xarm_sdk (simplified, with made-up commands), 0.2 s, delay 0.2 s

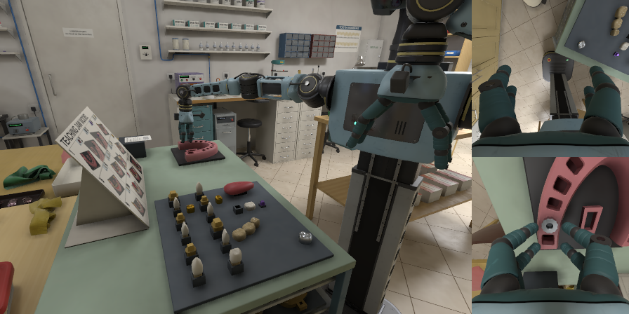R 263 -778 65, 6 -2 -100, 39 92 0, 34, tips 18 -25 131, 19 25 131, -19 25 131, -19 -25 131. L 398 105 280, 0 0 -100, 0 -100 0, 112, tips 19 66 131, 19 -66 131, -19 -66 131, -19 66 131. Base. Camera 868 197 418, -64 -67 -37, -72 69 0
right.set_servo_cartesian([263.2, -778.5, 64.6, 179.9, 3.5, 157.1])
right.set_gripper_position(259)
right.move_thumb(18.3, -25.2, 131.3)
right.move_index(18.6, 25.1, 131.3)
right.move_middle(-18.6, 24.8, 130.8)
right.move_ring(-18.6, -24.8, 131.3)
left.set_servo_cartesian([397.9, 105.3, 279.9, -179.9, 0.1, 0.0])
left.set_gripper_position(850)
left.move_thumb(18.6, 66.1, 131.0)
left.move_index(18.6, -66.1, 131.0)
left.move_middle(-18.6, -66.1, 131.0)
left.move_ring(-18.6, 66.2, 131.0)
base.move(0.0, 0.0, 0.0)

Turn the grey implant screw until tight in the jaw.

right.set_servo_cartesian([261.0, -760.8, 65.4, 179.8, 3.5, 216.9])
right.set_gripper_position(260)
right.move_thumb(18.3, -25.4, 131.5)
right.move_index(18.6, 24.9, 131.3)
right.move_middle(-18.6, 24.1, 130.5)
right.move_ring(-18.6, -25.0, 131.4)
left.set_servo_cartesian([397.7, 105.5, 279.9, -179.9, 0.0, 0.0])
base.move(0.1, 0.0, 0.0)
